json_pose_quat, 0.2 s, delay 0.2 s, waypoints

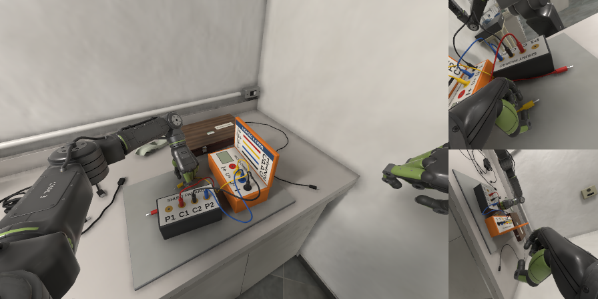R 386 -198 1191, 47 12 -87, 26 93 27, 14, tips 17 27 106, 17 68 108, 6 44 74, -10 40 66, -21 39 60. L 470 321 927, -14 9 -99, 50 87 1, 12, tips 17 -28 107, 17 -66 108, 6 -43 74, -10 -40 66, -21 -39 60. Base. Camera 105 28 1438, 74 26 -63, 33 -94 0
{"right": {"position": [0.386, -0.198, 1.191], "rotation": [0.232, 0.159, 0.954, 0.103], "gripper": 0.014, "thumb": [0.017, 0.027, 0.106], "index": [0.017, 0.068, 0.108], "middle": [0.006, 0.044, 0.074], "ring": [-0.010, 0.040, 0.066], "little": [-0.021, 0.039, 0.060]}, "left": {"position": [0.470, 0.321, 0.927], "rotation": [0.079, -0.255, -0.963, -0.024], "gripper": 0.012, "thumb": [0.017, -0.028, 0.107], "index": [0.017, -0.066, 0.108], "middle": [0.006, -0.043, 0.074], "ring": [-0.010, -0.040, 0.066], "little": [-0.021, -0.039, 0.060]}, "base": [0.000, 0.000, 0.000]}

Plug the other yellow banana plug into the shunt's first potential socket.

{"right": {"position": [0.385, -0.197, 1.191], "gripper": 0.015, "thumb": [0.018, 0.026, 0.107], "index": [0.017, 0.067, 0.107], "middle": [0.006, 0.044, 0.073], "ring": [-0.010, 0.040, 0.065]}, "left": {"position": [0.467, 0.325, 0.923], "rotation": [0.081, -0.267, -0.960, -0.029], "thumb": [0.017, -0.027, 0.106], "index": [0.017, -0.065, 0.107], "middle": [0.006, -0.044, 0.074], "little": [-0.022, -0.039, 0.059]}}
